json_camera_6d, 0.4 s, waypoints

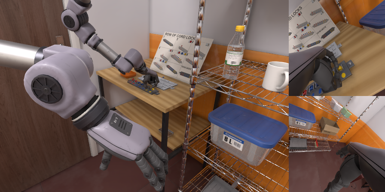R -25 146 382, 1 89 45, 100 3 -8, 96, tips 15 -12 123, 26 105 124, 5 106 125, -16 106 122, -40 102 103. L 36 -46 1069, 1 89 46, -77 30 -56, 3, tips 15 -34 108, 22 -60 110, 5 -43 74, -11 -40 66, -27 -38 59. Base. Camera 1273, -1 -89 -45
{"right": {"position": [-0.025, 0.146, 0.382], "rotation": [0.089, -0.454, 0.887, 0.996, 0.031, -0.084], "gripper": 0.096, "thumb": [0.015, -0.012, 0.123], "index": [0.026, 0.105, 0.124], "middle": [0.005, 0.106, 0.125], "ring": [-0.016, 0.106, 0.122], "little": [-0.040, 0.102, 0.103]}, "left": {"position": [0.036, -0.046, 1.069], "rotation": [0.636, 0.343, -0.691, -0.771, 0.300, -0.561], "gripper": 0.003, "thumb": [0.015, -0.034, 0.108], "index": [0.022, -0.060, 0.110], "middle": [0.005, -0.043, 0.074], "ring": [-0.011, -0.040, 0.066], "little": [-0.027, -0.038, 0.059]}, "base": [0.000, 0.000, 0.000]}

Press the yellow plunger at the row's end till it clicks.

{"right": {"position": [-0.025, 0.146, 0.382], "rotation": [0.089, -0.454, 0.887, 0.996, 0.031, -0.084], "gripper": 0.096, "thumb": [0.015, -0.012, 0.123], "index": [0.026, 0.105, 0.124], "middle": [0.005, 0.106, 0.125], "ring": [-0.016, 0.106, 0.122], "little": [-0.040, 0.102, 0.103]}, "left": {"position": [0.036, -0.039, 1.074], "rotation": [0.637, 0.343, -0.690, -0.771, 0.297, -0.563], "gripper": 0.003, "thumb": [0.015, -0.034, 0.108], "index": [0.021, -0.060, 0.110], "middle": [0.005, -0.043, 0.073], "ring": [-0.011, -0.040, 0.066], "little": [-0.027, -0.038, 0.059]}, "base": [0.000, 0.000, 0.000]}
